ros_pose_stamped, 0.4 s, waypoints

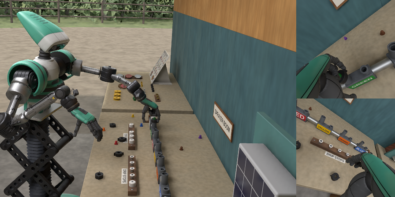R 450 -443 1029, 0 0 -100, 100 1 0, 96, tips 15 -12 123, 21 106 124, 4 106 125, -13 107 122, -28 104 102. L 645 60 950, 1 0 -100, -95 -32 -1, 43, tips 15 -8 124, 15 -87 125, 6 -43 74, -10 -40 66, -22 -39 59. Base. Camera 962 -1809 1632, -17 94 -28, 98 19 4
right_pose: {position: {x: 0.4497, y: -0.4430, z: 1.0291}, orientation: {x: -0.704, y: -0.710, z: -0.001, w: 0.001}}
right_gripper: {position: 0.0960}
right_thumb: {thumb_x: 0.0149, thumb_y: -0.0120, thumb_z: 0.1231}
right_index: {index_x: 0.0211, index_y: 0.1056, index_z: 0.1242}
right_middle: {middle_x: 0.0039, middle_y: 0.1063, middle_z: 0.1253}
right_ring: {ring_x: -0.0125, ring_y: 0.1067, ring_z: 0.1216}
right_little: {little_x: -0.0282, little_y: 0.1044, little_z: 0.1022}
left_pose: {position: {x: 0.6453, y: 0.0596, z: 0.9497}, orientation: {x: -0.814, y: 0.581, z: -0.003, w: 0.004}}
left_gripper: {position: 0.0427}
left_thumb: {thumb_x: 0.0147, thumb_y: -0.0077, thumb_z: 0.1244}
left_index: {index_x: 0.0150, index_y: -0.0875, index_z: 0.1254}
left_middle: {middle_x: 0.0061, middle_y: -0.0434, middle_z: 0.0740}
left_ring: {ring_x: -0.0099, ring_y: -0.0401, ring_z: 0.0657}
left_little: {little_x: -0.0216, little_y: -0.0393, little_z: 0.0592}
base: {forward: 0.0000, left: 0.0000, turn_left: 0.000}

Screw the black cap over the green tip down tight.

right_pose: {position: {x: 0.4497, y: -0.4428, z: 1.0293}, orientation: {x: -0.704, y: -0.710, z: -0.001, w: 0.001}}
left_pose: {position: {x: 0.6587, y: 0.0821, z: 0.9486}, orientation: {x: -0.814, y: 0.581, z: -0.003, w: 0.004}}
left_gripper: {position: 0.0227}
left_thumb: {thumb_x: 0.0153, thumb_y: -0.0192, thumb_z: 0.1239}
left_index: {index_x: 0.0154, index_y: -0.0781, index_z: 0.1250}
left_middle: {middle_x: 0.0061, middle_y: -0.0434, middle_z: 0.0729}
left_ring: {ring_x: -0.0099, ring_y: -0.0401, ring_z: 0.0642}
left_little: {little_x: -0.0213, little_y: -0.0397, little_z: 0.0585}
